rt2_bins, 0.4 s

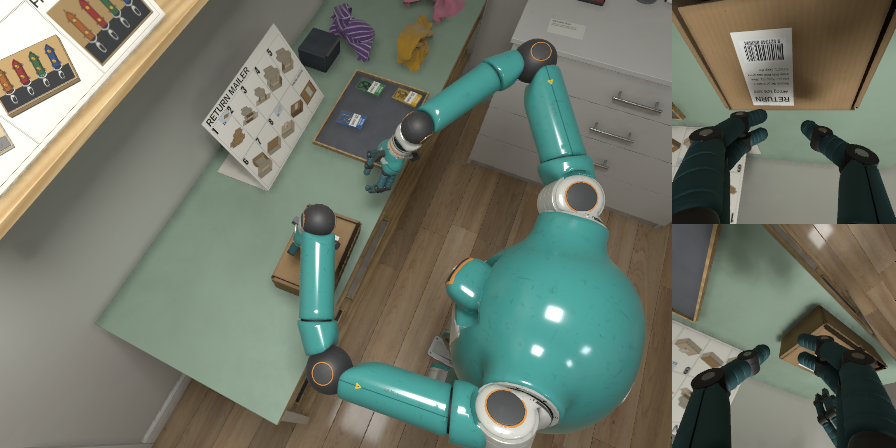R 476 -209 1032, 38 19 -90, -65 75 -12, 30, tips 0 -24 145, 12 23 146, -12 23 146. L 574 12 1010, 38 -12 -92, 9 99 -9, 36, tips 0 27 146, 12 -26 146, -12 -26 146. Base. Camera 239 362 2032, 24 -37 -90, -90 -44 -5

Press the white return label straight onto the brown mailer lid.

0 128 128 128 128 128 128 194 128 128 128 128 128 128 128 128 128 84 186 146 128 128 125 182 128 128 128 128 128 128 128 128 128 128 128 128
